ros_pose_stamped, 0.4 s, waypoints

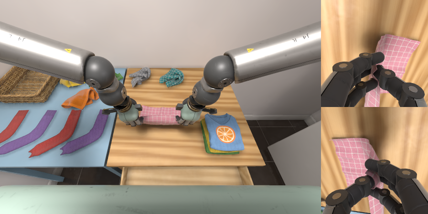R 429 -100 935, 20 14 -97, -98 3 -20, 0, tips 0 -4 145, 23 -4 145, 0 11 149, -23 -4 145. L 427 108 934, 20 -13 -97, 98 3 20, 0, tips 0 6 146, 23 4 145, 0 -10 148, -23 0 145. Base. Head 0 54. Camera 128 0 1445, 58 0 -82, 0 -100 0
right_pose: {position: {x: 0.4295, y: -0.0995, z: 0.9349}, orientation: {x: -0.697, y: 0.706, z: -0.023, w: 0.122}}
right_gripper: {position: 0.0000}
right_thumb: {thumb_x: 0.0000, thumb_y: -0.0040, thumb_z: 0.1449}
right_index: {index_x: 0.0230, index_y: -0.0039, index_z: 0.1450}
right_middle: {middle_x: 0.0000, middle_y: 0.0113, middle_z: 0.1491}
right_ring: {ring_x: -0.0230, ring_y: -0.0045, ring_z: 0.1449}
left_pose: {position: {x: 0.4268, y: 0.1078, z: 0.9338}, orientation: {x: 0.695, y: 0.709, z: 0.023, w: 0.119}}
left_gripper: {position: 0.0000}
left_thumb: {thumb_x: 0.0000, thumb_y: 0.0061, thumb_z: 0.1457}
left_index: {index_x: 0.0230, index_y: 0.0044, index_z: 0.1449}
left_middle: {middle_x: 0.0000, middle_y: -0.0104, middle_z: 0.1484}
left_ring: {ring_x: -0.0230, ring_y: -0.0004, ring_z: 0.1449}
base: {forward: 0.0000, left: 0.0000, turn_left: 0.000}
head: {pan: 0.001, tilt: 0.950}

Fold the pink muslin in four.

right_pose: {position: {x: 0.4063, y: -0.0993, z: 0.9223}, orientation: {x: -0.697, y: 0.708, z: -0.011, w: 0.110}}
right_thumb: {thumb_x: 0.0000, thumb_y: 0.0044, thumb_z: 0.1409}
right_index: {index_x: 0.0230, index_y: -0.0041, index_z: 0.1449}
right_middle: {middle_x: 0.0000, middle_y: 0.0004, middle_z: 0.1450}
right_ring: {ring_x: -0.0230, ring_y: -0.0041, ring_z: 0.1448}
left_pose: {position: {x: 0.4038, y: 0.1078, z: 0.9217}, orientation: {x: 0.695, y: 0.711, z: 0.012, w: 0.107}}
left_thumb: {thumb_x: 0.0000, thumb_y: -0.0035, thumb_z: 0.1412}
left_index: {index_x: 0.0230, index_y: 0.0045, index_z: 0.1449}
left_middle: {middle_x: 0.0000, middle_y: 0.0000, middle_z: 0.1450}
left_ring: {ring_x: -0.0230, ring_y: 0.0001, ring_z: 0.1454}
base: {forward: -0.0001, left: 0.0000, turn_left: 0.000}
head: {pan: 0.003, tilt: 0.950}
